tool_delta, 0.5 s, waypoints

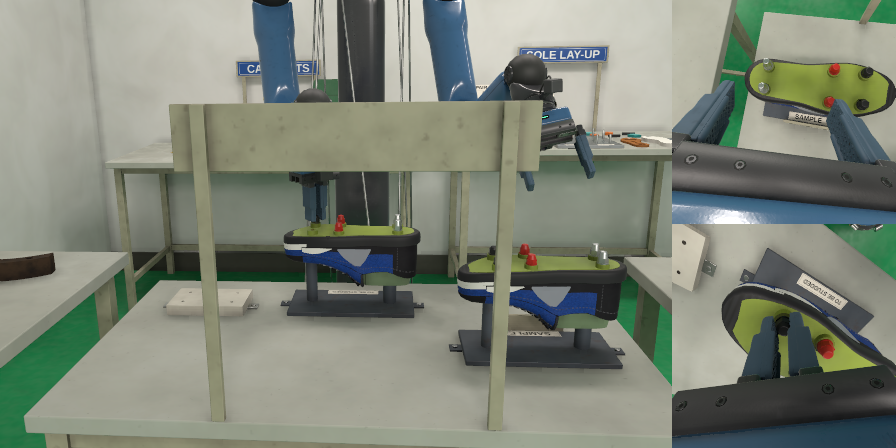R -49 332 1326, 0 100 0, 81 0 59, 14. L 390 219 1125, 14 77 -63, -98 21 5, 94. Base. Camera 1304, 0 26 97, 100 2 0

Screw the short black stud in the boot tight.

R501500500500500622494 L500500500 B500500500
